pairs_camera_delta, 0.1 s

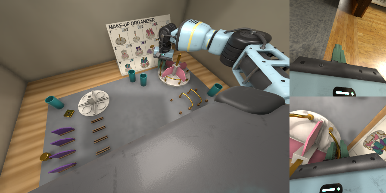R 109 -201 655, -3 56 83, -95 -26 14, 17. L -124 866 501, 34 94 6, -91 35 -23, 0. Base. Head -25 56. Camera 1288, 0 -56 -83

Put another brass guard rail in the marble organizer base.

R: position x=+4 y=-17 z=-33 rotation rx=+0.0 ry=+1.4 rz=+2.1 | L: position x=+0 y=+0 z=+0 grip=+1 | base forward=+0 left=+0 turn_left=+0.0
